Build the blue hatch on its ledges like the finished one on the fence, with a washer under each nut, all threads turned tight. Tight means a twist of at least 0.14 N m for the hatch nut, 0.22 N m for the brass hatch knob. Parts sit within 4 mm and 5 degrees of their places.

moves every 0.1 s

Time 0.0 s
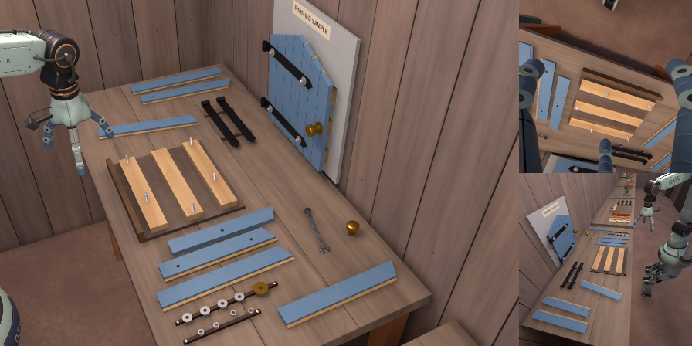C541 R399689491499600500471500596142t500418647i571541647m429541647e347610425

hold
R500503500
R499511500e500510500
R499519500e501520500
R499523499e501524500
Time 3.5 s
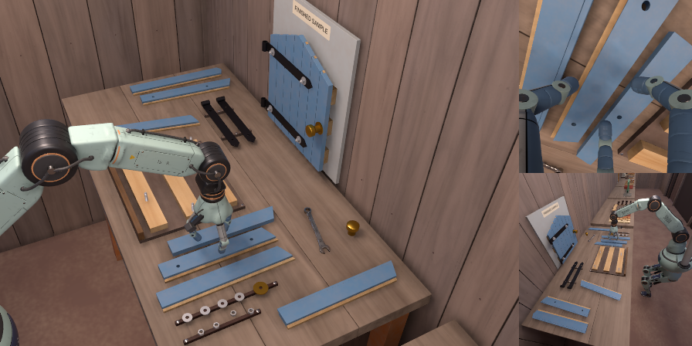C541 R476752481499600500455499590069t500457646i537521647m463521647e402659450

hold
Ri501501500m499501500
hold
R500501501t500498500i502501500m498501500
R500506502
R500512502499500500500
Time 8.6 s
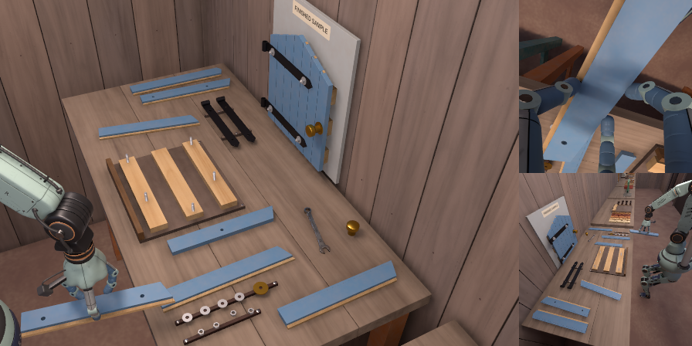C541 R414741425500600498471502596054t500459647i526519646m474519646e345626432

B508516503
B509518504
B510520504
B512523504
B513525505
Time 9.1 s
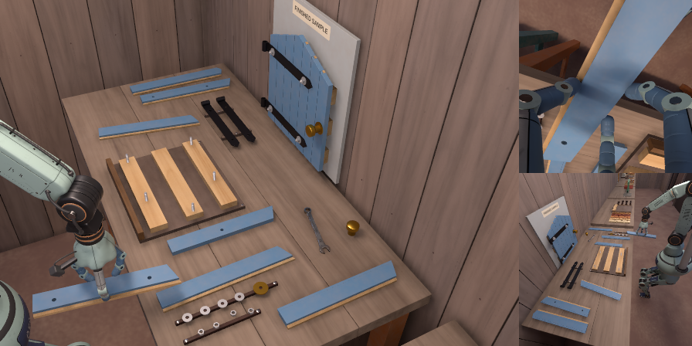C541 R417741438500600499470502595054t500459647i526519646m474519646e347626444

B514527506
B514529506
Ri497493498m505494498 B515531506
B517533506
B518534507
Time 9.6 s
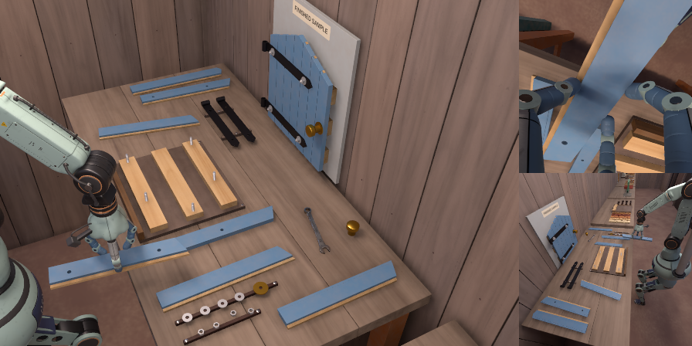C541 R419741459500600498467502595054t500459647i527518646m474519646e350626462

Ri496494498m504494498 B518535507
B518537508
B518538508
B519538508
B520538507
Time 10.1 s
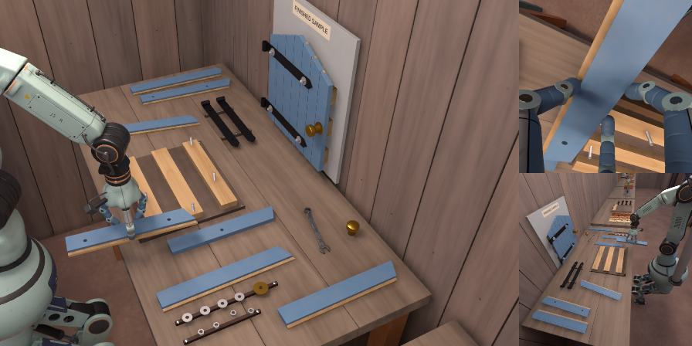C541 R422741484501600498465502593054t500459647i527518646m474519646e352626485

B520539507
B519539508
B519538508
B519538508
B520538508
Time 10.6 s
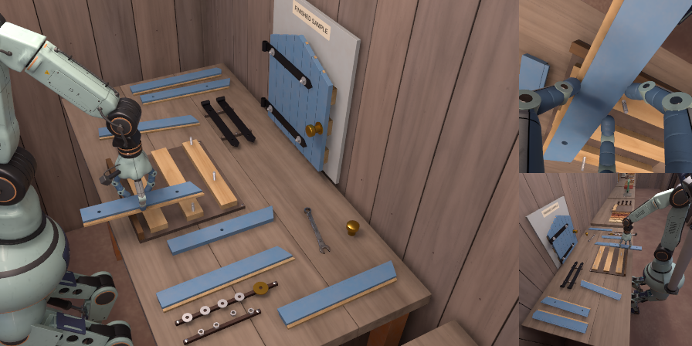C541 R424741510501600499462502592054t500459647i527518646m474519646e355626509

B519537507
B518536507
B517535507
B517534507
B517533506
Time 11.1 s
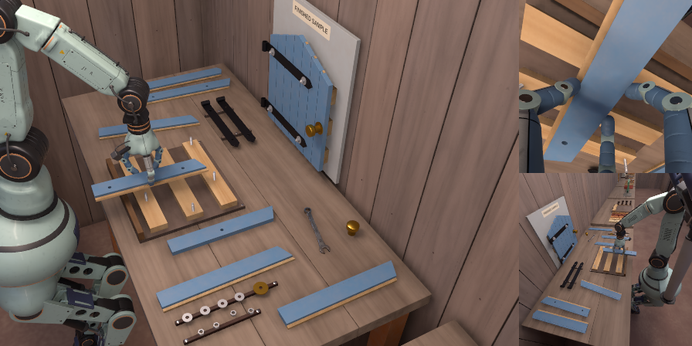C541 R425741534501600498459502591054t500459647i527518646m474519646e356626531

B516531506
B515529506
B513526506
B512524505
B511522504
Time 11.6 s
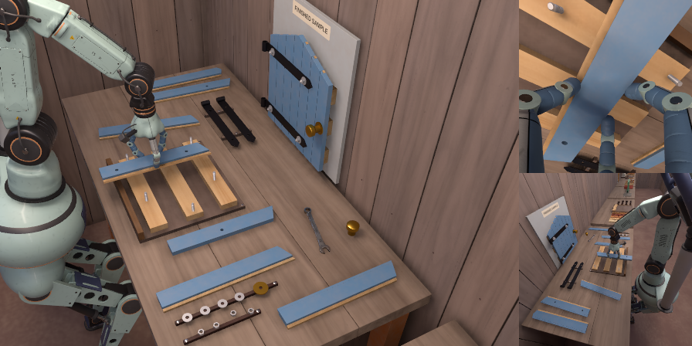C541 R426741552501600498457502590054t500459647i527518646m474519646e357626549

B510520504
B509518504
B507515503
B506511502
B505508502
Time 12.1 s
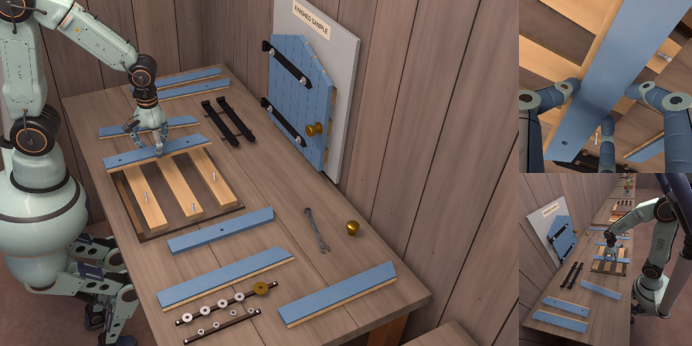C541 R426741562501600498456502590054t500459647i527518646m474519646e357626559

B503506501
Ri496495498m503493498 B502504500
hold
hold
Rm504494499
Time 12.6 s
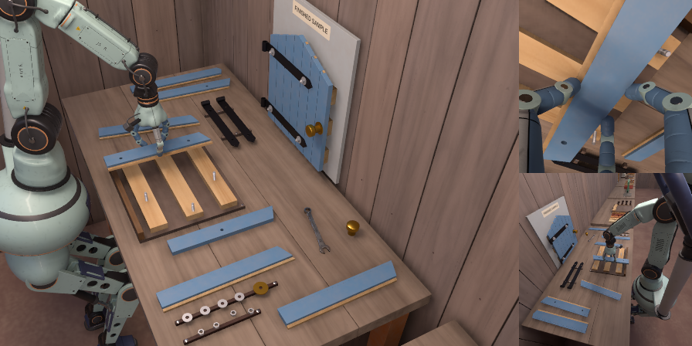C541 R426741564501600498456502590054t500459647i526519645m474518645e357626561

hold
hold
R500501500
R500503499
R499504499
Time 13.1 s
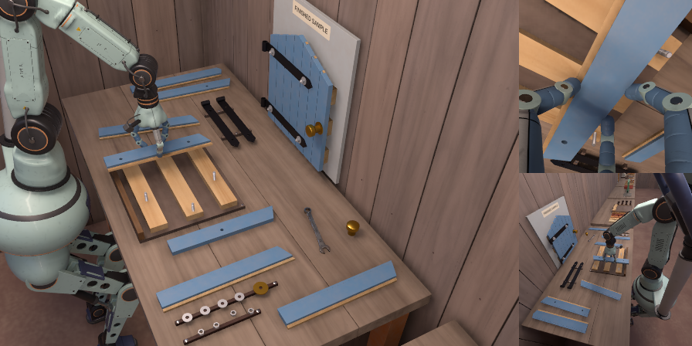C541 R426742564501600498456502590054t500459647i526519645m474519646e357626561

R499504500
hold
hold
hold
R500500504
R500500510
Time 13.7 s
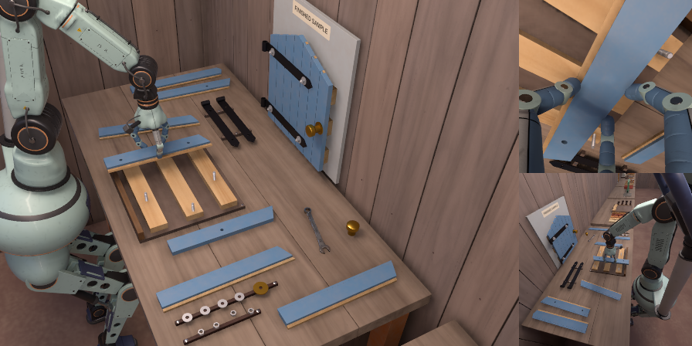C541 R426743564501600498456502590054t500459647i526519645m474519646e358626561

R500500520499500499500
R500501527
R499501530499499499500
R500502529499499498500
R500504520
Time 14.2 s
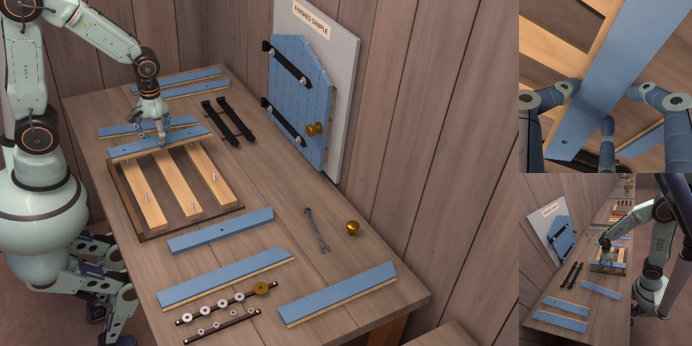C541 R426743577502600496456505589054t500459647i526519645m474519646e360626560

R500506509
R500504503
hold
hold
hold
R500502499
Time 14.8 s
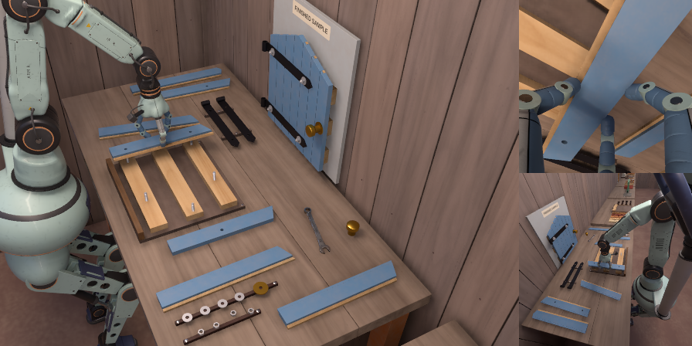C541 R426745580503600496456505589054t500459647i526519645m474519646e361626561

R500505499501500500500
R500507500
R500507500
R500510500
R500513500
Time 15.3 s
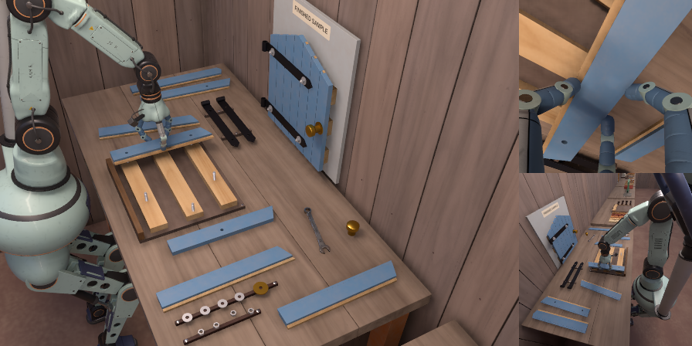C541 R426749580503600497456504590054t500459647i526519645m474519646e364627562

R500514500i497494499m505494498
R500511500
R500506500
R500502500
hold
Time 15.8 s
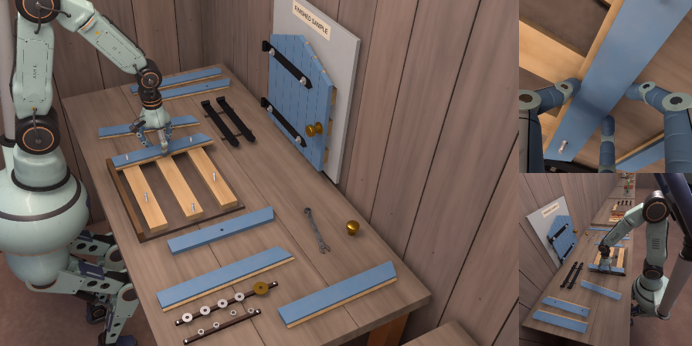C541 R426754580503600497456504590054t500459647i526519645m474519646e368628563

hold
Rt500508499i497496499m503495499
Rt500503500i499499500m501498500
Rt500499500i501501500m499501500
Rt500497500i503501500m497502500
Rt500495500i505502500m495502500
Rt500494499i511503500m489504500
Rt500498500i509502501m491502501
Rt500502500i507501501
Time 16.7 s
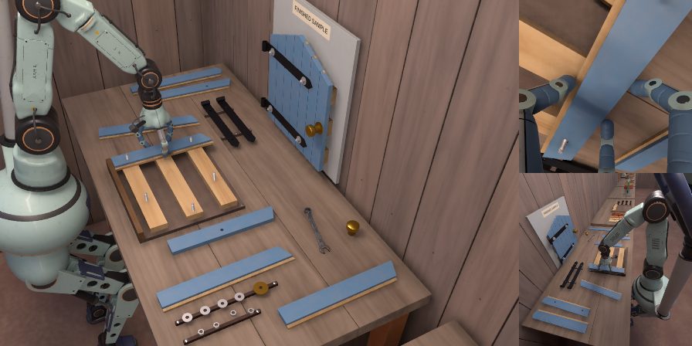C541 R426754580503600497456504590070t500453647i535522646m465522646e368628563

Rt500503500m497500500
R500494500
R499487501
R497477506500501500500
R494470515500502500500t500498500i502501500m498501500
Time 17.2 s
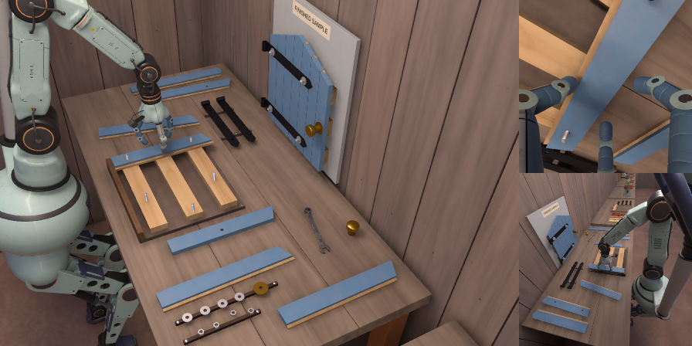C541 R425748581503600497456504590071t500456647i538522647m462522646e363627562

R488478530499504501500
R483491543499505501500i502501500
R481500549499506501500
R480503550500506501500m499500500
R480507550500506501500
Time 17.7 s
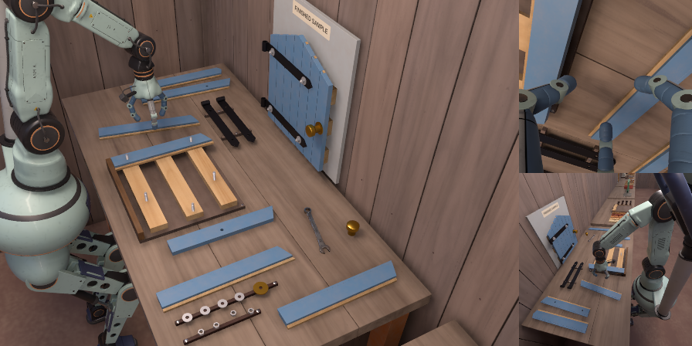C541 R416743603502600494465506593075t500454647i539523647m461523646e363627562

R481512548500506501500
R483516544500506500500
R486519536500505500500
R491518521
R496514508
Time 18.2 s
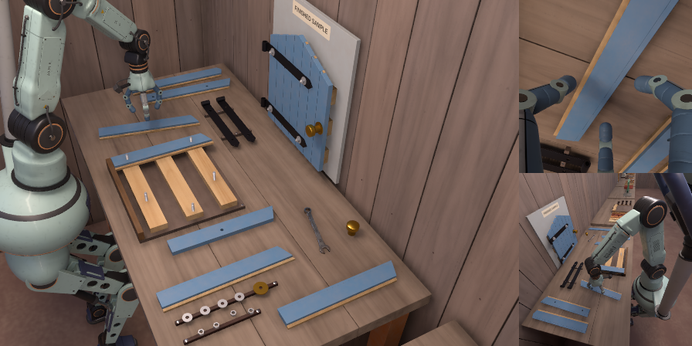C541 R408751623502600492474508596075t500454647i539523647m460523646e372630574

R499508501
hold
hold
hold
R500506500
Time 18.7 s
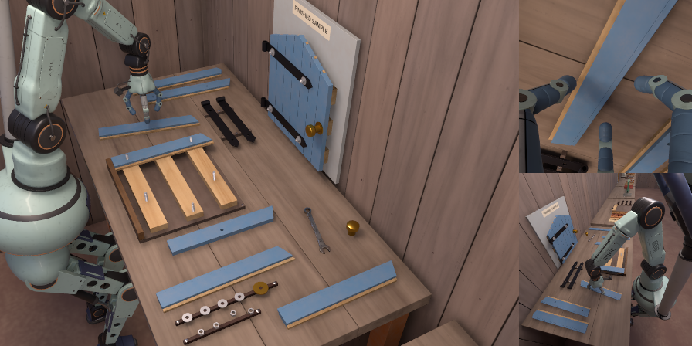C541 R408753624502600493473507596075t500454647i539523647m460523646e373631575

R500512500
R500517501
R500519501
R500516500
R500512499
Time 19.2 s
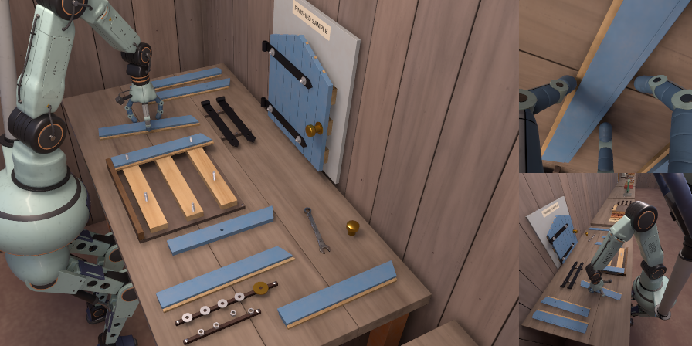C541 R408762624502600493473507596075t500454647i539523647m460523646e376633580

R500506500
R500502500
Rt500506500i495497500m505497500
Rt500512500i490494500m510494500
Rt500512500i490494500m510494500
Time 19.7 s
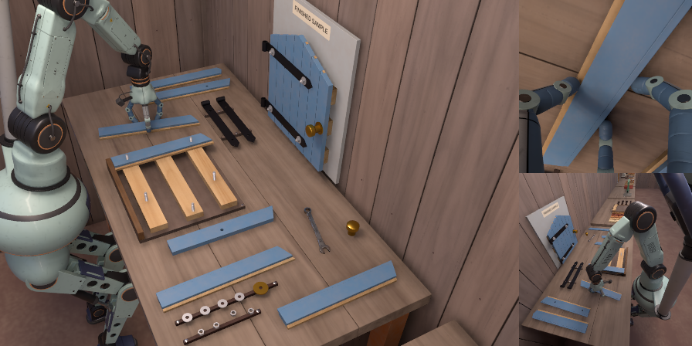C541 R408763624502600493473507596068t500458647i536521647m464521646e377634581

Rt500500499i490494500m510494500
Rt500503498i499498499m501498499
Rt500508498i497496498m503495498
R500500500t500513498i496495498m503495498
R500496500t500511498
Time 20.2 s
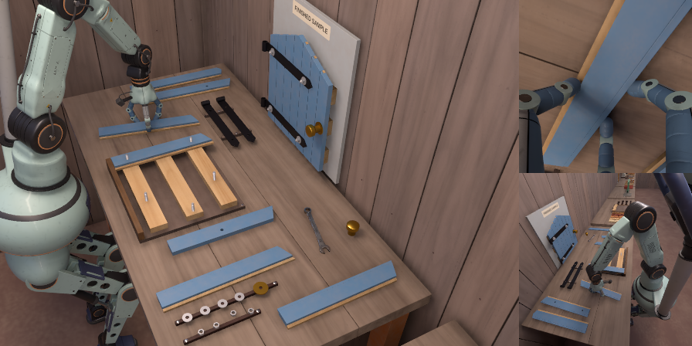C541 R408763624502600493473507596059t500459646i530519646m470519646e377634581

R500491500i493494498m507494498
R500483500t500510498
R501476498
R505469490500499500500
R510464479500498500500
